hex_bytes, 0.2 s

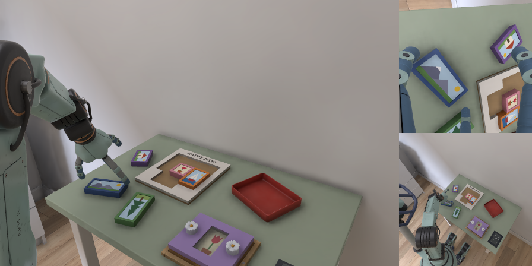R -282 468 768, 12 88 46, 95 -24 21, 142, tips 0 -80 147, 69 40 147, -69 40 147. Base. Camera 534, -2 44 90, 100 4 0

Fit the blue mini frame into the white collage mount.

7F27F0821800800800000800800800800800800800800800800800800
